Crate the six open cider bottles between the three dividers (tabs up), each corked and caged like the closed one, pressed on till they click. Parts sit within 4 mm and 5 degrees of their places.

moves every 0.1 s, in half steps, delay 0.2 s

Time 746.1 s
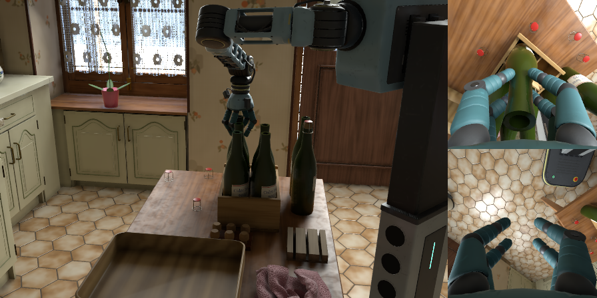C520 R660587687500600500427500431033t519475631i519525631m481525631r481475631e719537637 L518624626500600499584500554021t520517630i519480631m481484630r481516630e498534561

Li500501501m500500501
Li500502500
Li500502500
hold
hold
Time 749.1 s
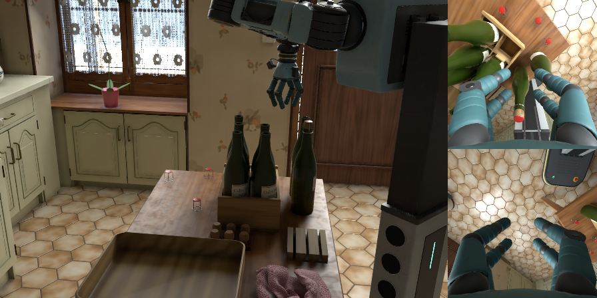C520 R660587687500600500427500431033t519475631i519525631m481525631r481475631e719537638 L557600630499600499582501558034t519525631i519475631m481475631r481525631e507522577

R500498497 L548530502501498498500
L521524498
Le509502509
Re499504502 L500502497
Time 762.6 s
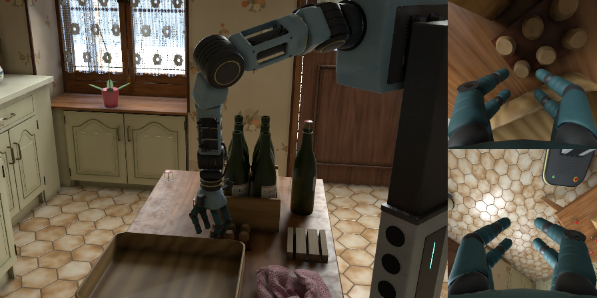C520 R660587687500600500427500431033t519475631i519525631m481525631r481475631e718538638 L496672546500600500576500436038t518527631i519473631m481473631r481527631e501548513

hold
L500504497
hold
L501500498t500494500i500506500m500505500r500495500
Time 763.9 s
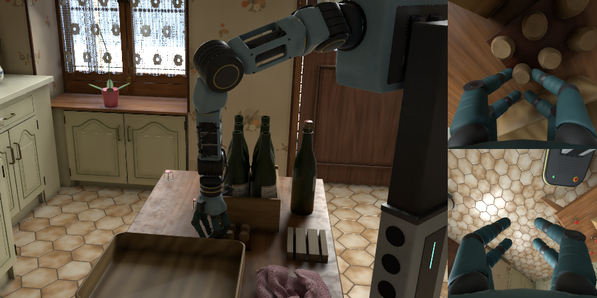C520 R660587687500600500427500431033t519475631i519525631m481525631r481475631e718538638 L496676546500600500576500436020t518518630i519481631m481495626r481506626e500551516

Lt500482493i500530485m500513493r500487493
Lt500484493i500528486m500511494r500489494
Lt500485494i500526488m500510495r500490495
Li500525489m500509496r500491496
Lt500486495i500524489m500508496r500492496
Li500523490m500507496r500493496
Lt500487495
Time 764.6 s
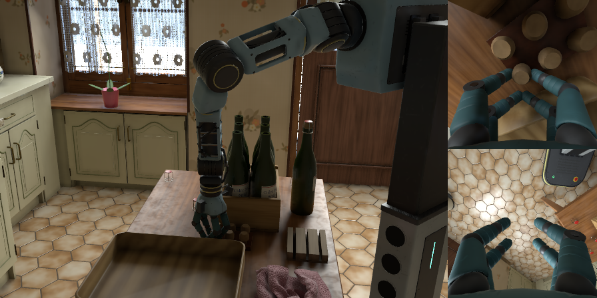C520 R660587687500600500427500431033t519475631i519525631m481525631r481475631e718538638 L496676546500600500576500436020t518517630i519481631m481495626r481506626e500551516

L503500500i500522491m500506497r500494497
hold
hold
hold
L501476498
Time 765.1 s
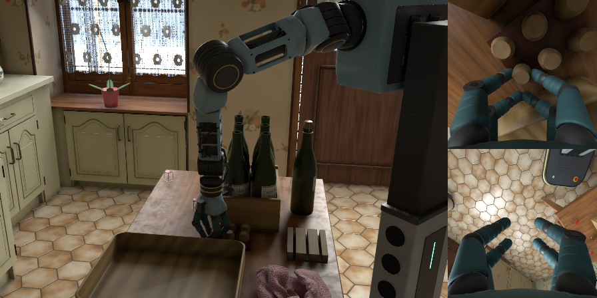C520 R660587687500600500427500431033t519475631i519525631m481525631r481475631e718538638 L496676546500600500576500436021t518518630i519481631m481494626r481506626e500551516

L501448498
L501416498
L500394500
L500378503500502500500t500488496r500495497
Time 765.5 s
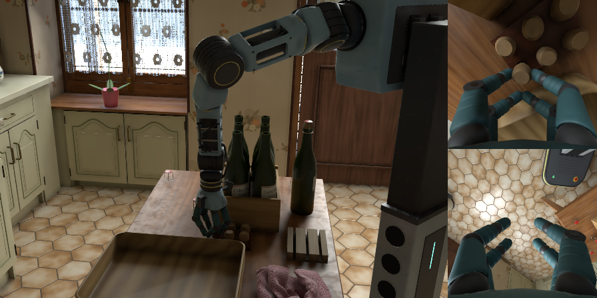C520 R660587687500600500427500431033t519475631i519525631m481525631r481475631e718538638 L496670546500600500576500435021t518518630i519481631m481494626r481506626e501548513

L501372506
L499370512
L499370519
L500372527
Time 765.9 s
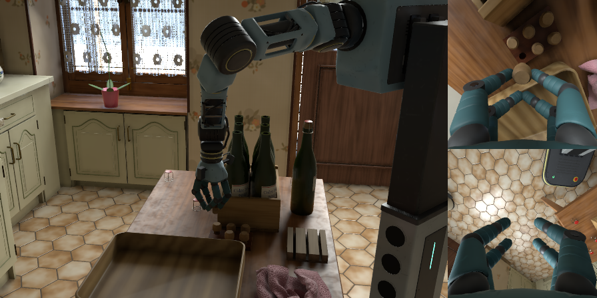C520 R660587687500600500427500431033t519475631i519525631m481525631r481475631e718538638 L496649547499600500576501435021t518518630i519481631m481494626r481507626e506537499

L500376537
L498382550498502499500e513492482
L497390566e495504507
L497404584
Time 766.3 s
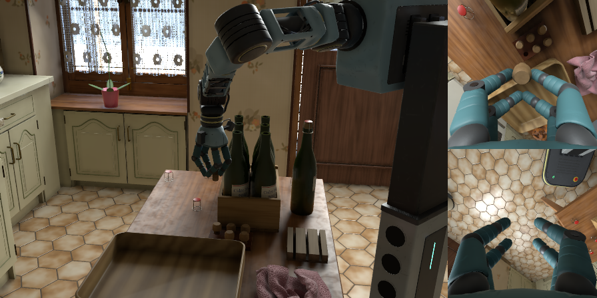C520 R660587687500600500427500431033t519475631i519525631m481525631r481475631e718538638 L496626552499600500576501435021t518518630i519481631m481494626r481507626e513530490

L498418599
L501432612501502498500
L507442618
L516450619
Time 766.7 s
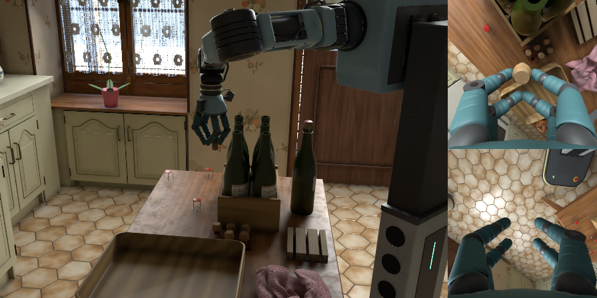C520 R660587687500600500427500431033t519475631i519525631m481525631r481475631e718538638 L495609568500600500575500434021t518518630i519481631m481494626r481507626e509532494

L526456619
L536462619e457500615
L545468616502502501500
L552474613
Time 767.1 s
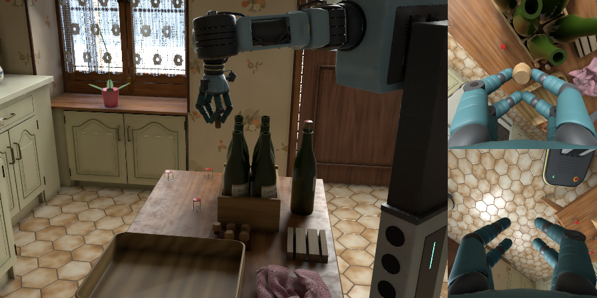C520 R660587687500600500427500431033t519475631i519525631m481525631r481475631e718538638 L498601589500600499575499434021t518518630i519481631m481494626r481507626e499534511

L560482609
L560490602
L554498590
L541512566
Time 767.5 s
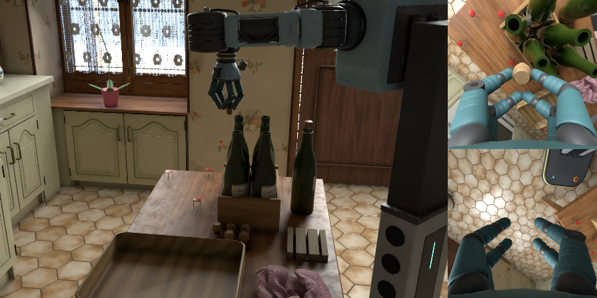C520 R660587687500600500427500431033t519475631i519525631m481525631r481475631e718538638 L507597610500600499574500433021t518518630i519481631m481494626r481507626e494534533

L525522540
L512520518
hold
hold
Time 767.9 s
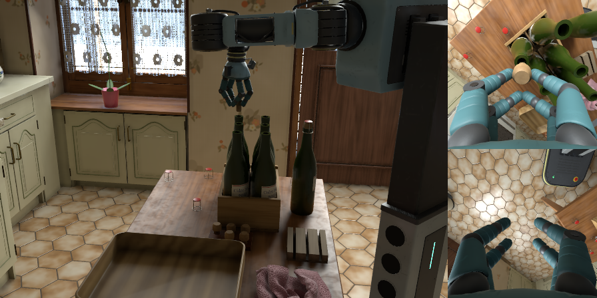C520 R661587688500600500427500431033t519475631i519525631m481525631r481475631e718538637 L514599622500600499574500433021t518518630i519481631m481494626r481507626e495536548

hold
L500500497
hold
hold
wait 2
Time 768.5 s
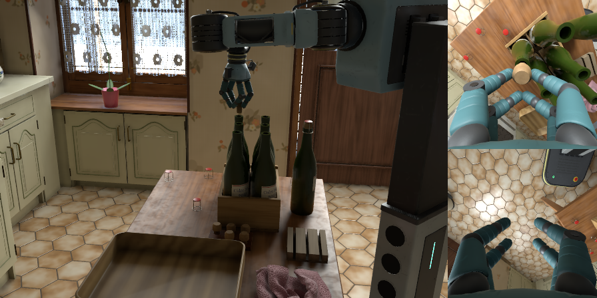C520 R660587688500600500427500431033t519475631i519525631m481525631r481475631e718538637 L514600623500600500574500433021t518518630i519481631m481494626r481507626e495536549

hold
L499508494
L500516493500502503500
L500520493
L501516496
L500510497
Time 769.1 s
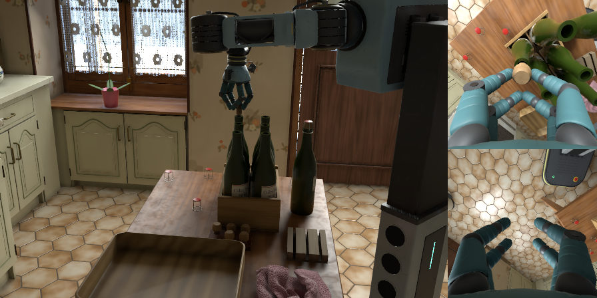C520 R660587688500600500427500431033t519475631i519525631m481525631r481475631e718538637 L514602622499600500574501433021t518518630i519481631m481494626r481507626e495537548

hold
hold
L501500496
hold
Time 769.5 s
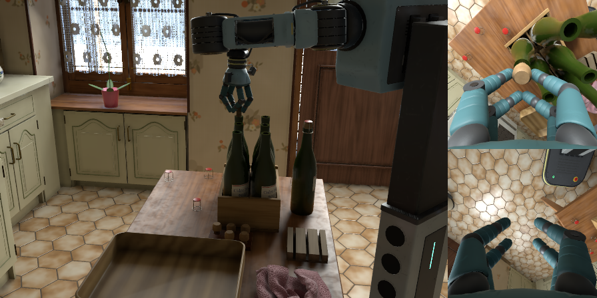C520 R660587688500600500427500431033t519475631i519525631m481525631r481475631e718538637 L514603622499600500574501432021t518518630i519481631m481494626r481507626e495538548

L501502496
L500510497
L500520497
L500522497
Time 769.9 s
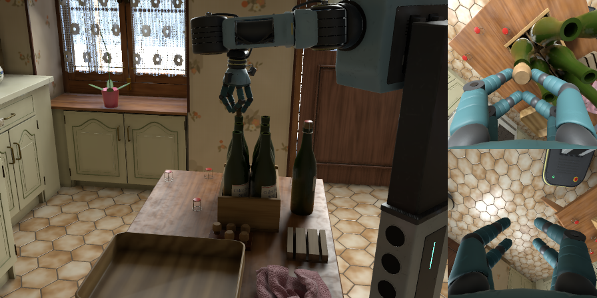C520 R660587688500600500427500431033t519475631i519525631m481525631r481475631e718538637 L514604622499600500574501432021t518518630i519481631m481494626r481507626e495538548

L502518497t500491497i500517493m500504498r500495498
L502510497t500497499i500506498m500501499r500498499
L500504497t500501500i500499500m500499500r500501500
Lt500503500i500497500m500497500r500503500
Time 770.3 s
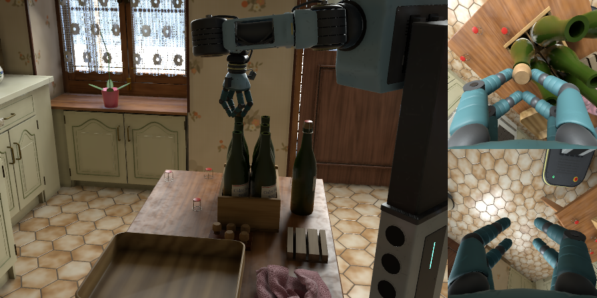C520 R660587688500600500427500431033t519475631i519525631m481525631r481475631e718538637 L514607622499600500574501432021t518518630i519481631m481494626r481507626e495539549

L500500497t500505500i500496500m500495500r500505500
Lt500509500i500492500m500486503r500513503
Lt500506501i500495500m500485504r500515504
Lm500487504r500513504
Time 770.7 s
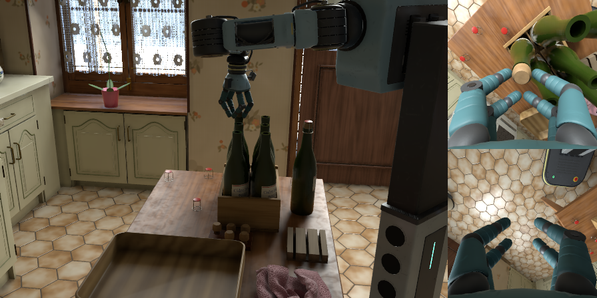C520 R661587687500600500427500431033t519475631i519525631m481525631r481475631e718538637 L514608622499600500574501432030t518522630i519477631m481490626r481511626e495539549

Lm500491502r500508502
Lr500505501
hold
hold
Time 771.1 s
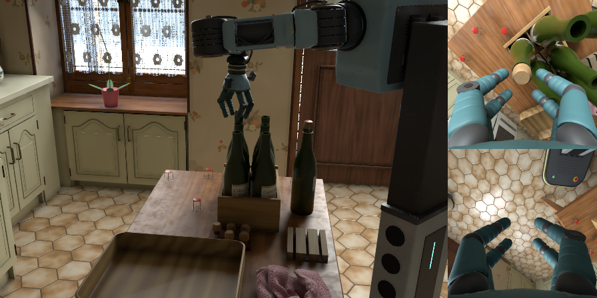C520 R660587688500600500427500431033t519475631i519525631m481525631r481475631e718538638 L514608622499600500574501432039t518527631i519473631m481475631r481525630e495539549

L500476497
L501456496500496500500
L500454490500488500500
L496466482500478500500
L493480473500468500500
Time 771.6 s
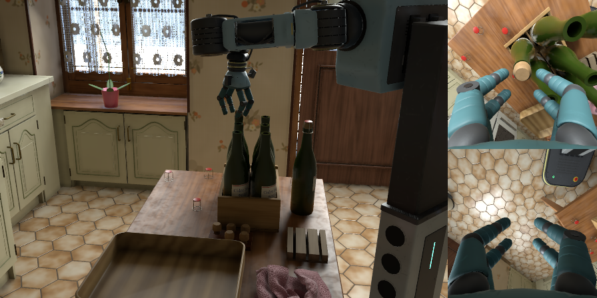C520 R660587688500600500427500431033t519475631i519525631m481525631r481475631e718538637 L514604622499600500574501433039t518527631i519473631m481474631r481526631e495538548

L490488463500460500500
L489494457500458500500
L487498456500456500500
L487500456500456500500
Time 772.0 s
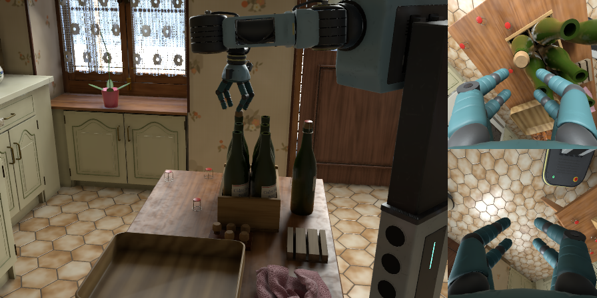C520 R661587688500600500427500431033t519475631i519525631m481525631r481475631e718538637 L513600618498600500585502447039t518527631i519473631m481474631r481526631e494537544

L490502456498456499500
L490502456498456499500e501494461
Re499502502 L489500457500456500500e501490461
L487500456500456500500
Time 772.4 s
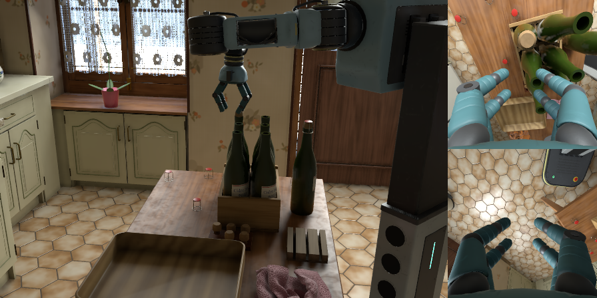C520 R660587687500600500427500431033t519475631i519525631m481525631r481475631e718538638 L511600610498600500596501472039t518527631i519473631m481474631r481526631e494536536

L487502456500456500500
L488502455500456500500
L490502456500456500500
L490500456500456500500
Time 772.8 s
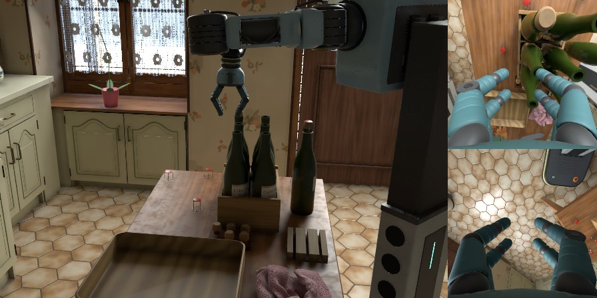C520 R660587687500600500427500431033t519475631i519525631m481525631r481475631e718538638 L508600603499600500600501500039t518527631i519473631m481474631r481526631e495535528

L489500457500456500500
L489502457500456500500
L489502457500456500500
L487502456500456500500
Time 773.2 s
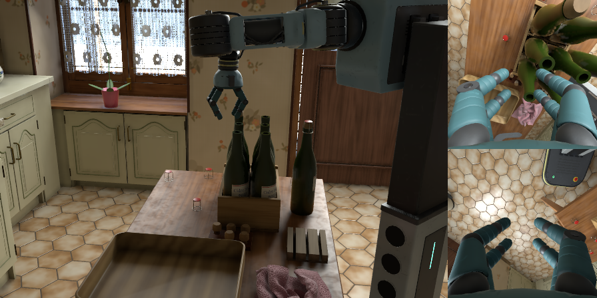C520 R660587687500600500427500431033t519475631i519525631m481525631r481475631e718538638 L506600595499600500596501527039t518527631i519473631m481474631r481526631e496535520

L487500456500456500500
L488500455498456499500
L490502456498456499500
L490502456500456500500
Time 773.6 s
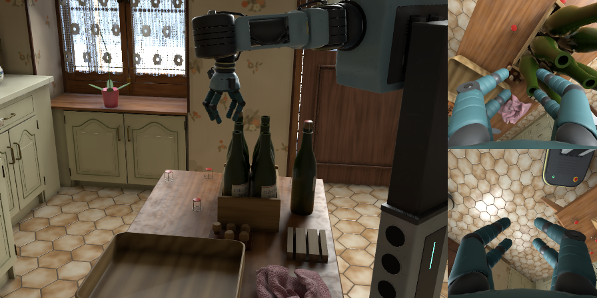C520 R660587687500600500427500431033t519475631i519525631m481525631r481475631e718538638 L504601588499600500585501553039t518527631i519473631m481474631r481526631e499534512

L489502457500456500500
L489502457500456500500
L489504457500456500500
L490506456500456500500
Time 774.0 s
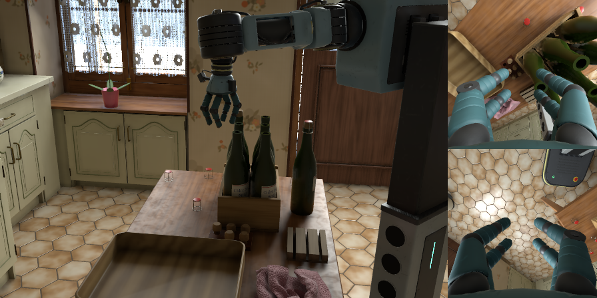C520 R660587687500600500427500431033t519475631i519525631m481525631r481475631e718538638 L502601580500600500567501574039t518527631i519473631m481474631r481526631e502533505

L490506456500456500500
L489508457500456500500
L490510459500456500500
L490514459500456500500
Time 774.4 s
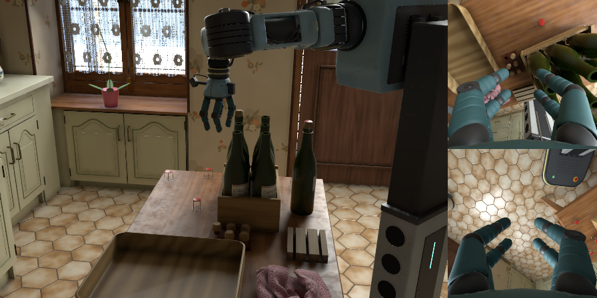C520 R660587687500600500427500431033t519475631i519525631m481525631r481475631e718538638 L500602572500600500541500591039t518527631i519473631m481474631r481526631e507531497

L491516461500456500500
L490520463500456500500
L491524464500456500500
L492528467500456500500e514502483
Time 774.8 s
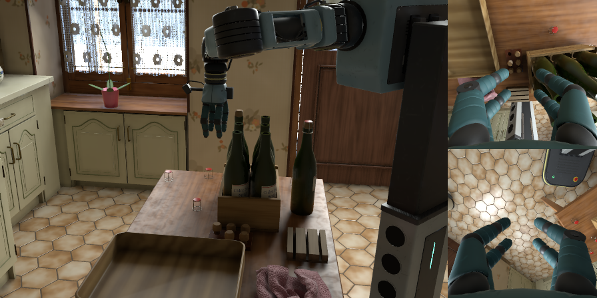C520 R660587687500600500427500431033t519475631i519525631m481525631r481475631e718538638 L498604566500600500518500598039t518527631i519473631m481474631r481526631e510530493

L494532471500456500500e510504485
L495534477500456500500
L497536483500458500500
L498538489499462502500
